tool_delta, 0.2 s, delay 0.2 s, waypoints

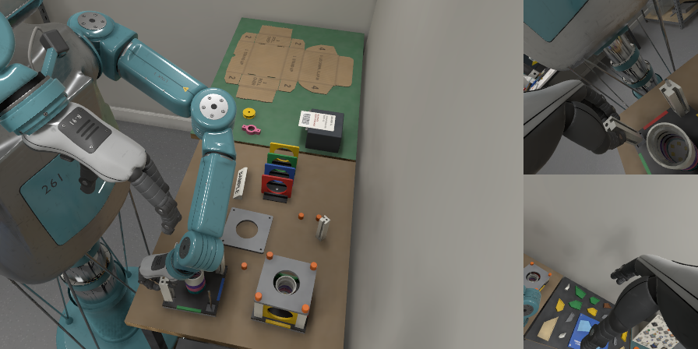R -146 405 298, 0 100 0, 92 0 -38, 96, tips 15 -12 123, 21 106 124, 4 106 125. L -194 890 427, 0 100 0, 99 0 -13, 16, tips 16 -30 124, 22 -60 125, 4 -60 125. Base. Camera 997, 2 76 65, 100 -3 0

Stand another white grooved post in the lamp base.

R500500500500500500500 L501500514499500507485t500490498i500506498m500504498 B500500500
